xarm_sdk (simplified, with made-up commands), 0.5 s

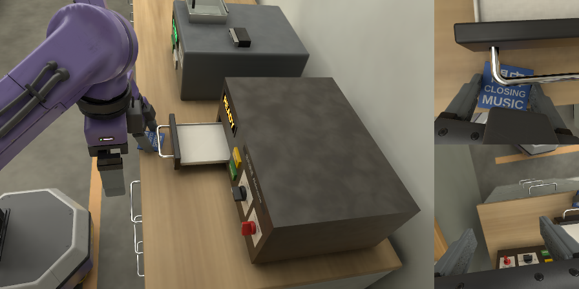R 433 -360 322, 0 0 -100, 0 100 0, 94. L 518 -43 16, 36 -11 -93, -28 -96 0, 73. Camera 463 -685 735, 26 62 -74, 96 -23 14
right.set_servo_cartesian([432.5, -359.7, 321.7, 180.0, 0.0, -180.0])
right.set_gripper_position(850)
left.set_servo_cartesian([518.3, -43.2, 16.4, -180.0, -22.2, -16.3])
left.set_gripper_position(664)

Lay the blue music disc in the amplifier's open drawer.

right.set_servo_cartesian([444.5, -359.9, 305.5, 190.3, -3.2, -161.5])
left.set_servo_cartesian([512.3, 8.7, 30.9, -180.0, -22.3, -15.7])
left.set_gripper_position(570)
